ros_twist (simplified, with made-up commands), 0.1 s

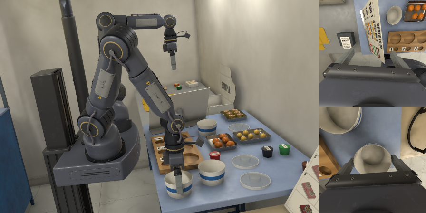R 334 -295 894, 0 0 -100, 0 -100 0, 110. L 376 345 1196, 0 0 -100, 0 -100 0, 110. Base. Camera 329 -1271 1472, -3 96 -29, 99 0 -11

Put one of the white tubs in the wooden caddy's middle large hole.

right_twist: {linear: {x: -0.004, y: 0.003, z: -0.005}, angular: {x: 0.00, y: 0.00, z: 0.00}}
right_gripper: {position: 0.091}
left_twist: {linear: {x: 0.000, y: 0.000, z: 0.000}, angular: {x: 0.00, y: 0.00, z: 0.00}}
left_gripper: {position: 0.110}
cmd_vel: {linear: {x: 0.000, y: 0.000}, angular: {z: 0.00}}
